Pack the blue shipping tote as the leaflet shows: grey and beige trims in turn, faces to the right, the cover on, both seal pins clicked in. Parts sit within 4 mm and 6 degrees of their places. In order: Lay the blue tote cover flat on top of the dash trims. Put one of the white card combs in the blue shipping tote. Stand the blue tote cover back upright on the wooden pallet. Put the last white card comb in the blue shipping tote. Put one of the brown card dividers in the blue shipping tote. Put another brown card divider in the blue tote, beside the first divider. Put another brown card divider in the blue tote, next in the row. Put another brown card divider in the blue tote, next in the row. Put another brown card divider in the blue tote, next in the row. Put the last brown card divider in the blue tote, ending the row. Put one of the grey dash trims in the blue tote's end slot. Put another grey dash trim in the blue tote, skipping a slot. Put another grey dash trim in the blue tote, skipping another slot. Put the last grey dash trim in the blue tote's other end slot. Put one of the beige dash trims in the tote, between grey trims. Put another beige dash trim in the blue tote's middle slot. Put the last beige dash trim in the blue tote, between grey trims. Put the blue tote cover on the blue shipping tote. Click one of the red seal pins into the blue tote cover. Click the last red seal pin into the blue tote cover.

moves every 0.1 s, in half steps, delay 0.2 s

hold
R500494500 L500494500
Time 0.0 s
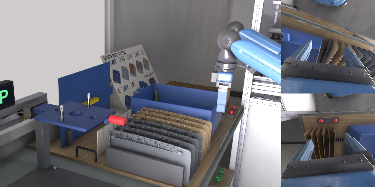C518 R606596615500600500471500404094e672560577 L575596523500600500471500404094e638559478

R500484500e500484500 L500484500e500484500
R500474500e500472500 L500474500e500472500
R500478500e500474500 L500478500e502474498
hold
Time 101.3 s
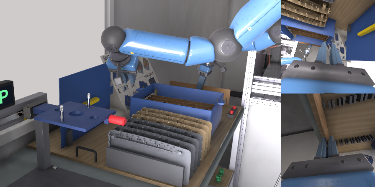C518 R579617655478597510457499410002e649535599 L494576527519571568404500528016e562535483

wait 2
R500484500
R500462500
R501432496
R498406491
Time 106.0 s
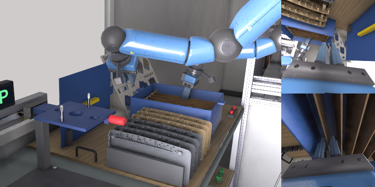C518 R553616597478597510461500408016e641539573 L494576527519571568404500528016e562535483

R502462500 L509506486489478482500
R506432501500498502500 L516512473480460467500
R513406507499494504500 L522516462473444454500
R529390516498486510500 L527518457470432447500
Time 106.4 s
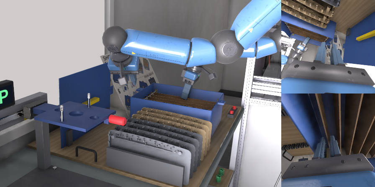C518 R553608597477597510461500408016e644541572 L495577524518574565402515510020e565537482

R546390526499480516500 L528520453466424446500
R564404536500472520500 L528520453466420448500
R579416545499464526500 L528520453467416450500
R588428551500460531500 L528522453469414451500
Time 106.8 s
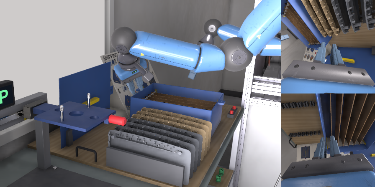C518 R563585603465594505476496403016e657548573 L501582514515582555426547451020e571542480

R592436551503460533500 L526522452468414455500
R586440548505464534500 L526522452470412457500
R577446542506468532500 L526520450471410461500
R555460532505478524500 L526520450473410464500
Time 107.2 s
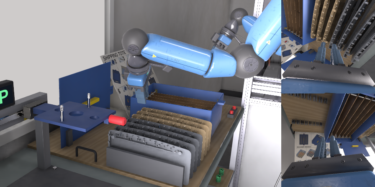C518 R582570614444582493506496400016e674554574 L507587503512589544492545411020e579546479

R534476521503486513500 L526522452472408466500
R516490509503492507500 L526522452473408470500
L524520452475408474500
L524520452476406477500
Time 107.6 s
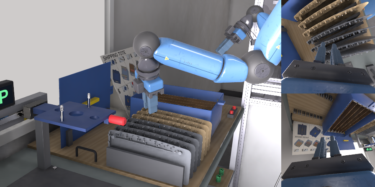C518 R591564618435575488518500402016e680555574 L513591492509594532562520424020e586550478

L526520454478408479500
L526518454479410483500
L523518456478410487500
L523518458480412490500
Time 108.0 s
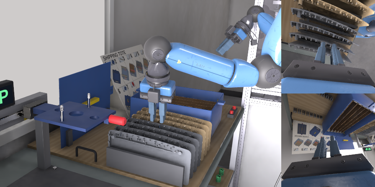C518 R591564618435575488518501402016e680555574 L518596482505598520598498483020e593553477

L523516458481416492500
L523514460485420495500
L522514464486424497500
L517514467486430499500
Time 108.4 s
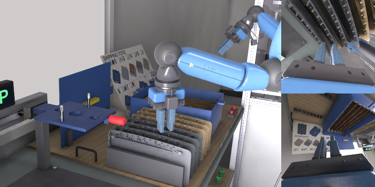C518 R591564618435575488518500402016e680555574 L523599472502600509588494547020e600555477

L514512470488440500500
L510506480492458500500
L506504489496476501500
L503502495
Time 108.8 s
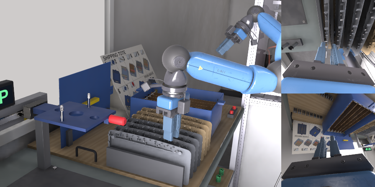C518 R591564618435575488518501402016e680555574 L527602466500600501559499581020e605555477

L502500498500498500500
hold
hold
L502514500
L502530500500498500500
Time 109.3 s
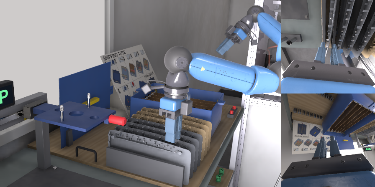C518 R591564618435575488518501402016e680555574 L527602465500600500555500583020e605556477

L502538500
L502534500
L502520500
hold
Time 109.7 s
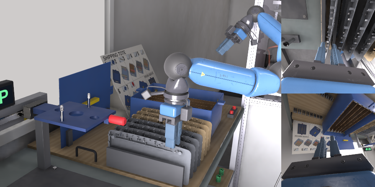C518 R591564618435575488518501402016e680555574 L528609465500600500554500584020e606556477

hold
L500498500500500500480
hold
L500500500
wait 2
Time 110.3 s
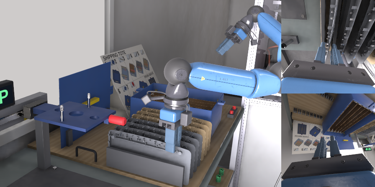C518 R591564618435575488518501402016e680555574 L528610466500600500554500584020e606556477

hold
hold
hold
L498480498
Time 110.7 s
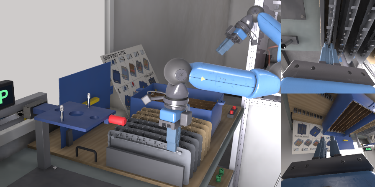C518 R591564618435575488518500402016e680555574 L528610466501600501555499583004e606556477

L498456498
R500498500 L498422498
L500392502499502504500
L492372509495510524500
